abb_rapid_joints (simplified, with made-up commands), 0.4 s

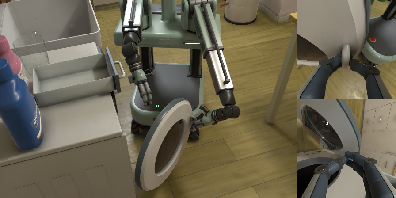R joints -7 88 8 25 -47 -36, 624 -29 694, 61 38 -69, 58 37 72, 0, tips 0 -4 144, 12 4 146, -12 4 146. L joints 19 63 187 33 -98 -49, 490 183 444, -29 -68 -67, -92 40 -1, 0, tips 0 5 143, 12 6 139, -12 -13 146. Torso joints 372. Camera 1557 167 1596, -72 -15 -68, -15 99 -5
T_ROB_R: MoveAbsJ [-6.6,87.6,7.8,24.6,-47.0,-36.0], v10, fine, tool0;
T_ROB_R: g_MoveTo 0.0;
T_ROB_R: Set_thumb [0.0,-4.3,143.9];
T_ROB_R: Set_index [11.5,4.4,145.9];
T_ROB_R: Set_middle [-11.5,4.4,146.1];
T_ROB_L: MoveAbsJ [19.3,63.3,186.8,33.4,-98.4,-49.0], v10, fine, tool0;
T_ROB_L: g_MoveTo 0.0;
T_ROB_L: Set_thumb [0.0,5.1,142.6];
T_ROB_L: Set_index [11.5,6.1,139.3];
T_ROB_L: Set_middle [-11.5,-12.5,146.4];
Set_torso [372.0];

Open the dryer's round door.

T_ROB_R: MoveAbsJ [-6.5,82.9,8.0,32.6,-40.3,-43.5], v80, fine, tool0;
T_ROB_R: Set_thumb [0.0,-4.5,144.0];
T_ROB_R: Set_index [11.5,4.7,146.1];
T_ROB_R: Set_middle [-11.5,4.6,146.2];
T_ROB_L: MoveAbsJ [22.2,65.8,239.9,30.3,-102.9,-51.3], v600, fine, tool0;
T_ROB_L: Set_thumb [0.0,-18.7,127.7];
T_ROB_L: Set_index [11.5,13.9,135.7];
T_ROB_L: Set_middle [-11.5,11.0,134.3];
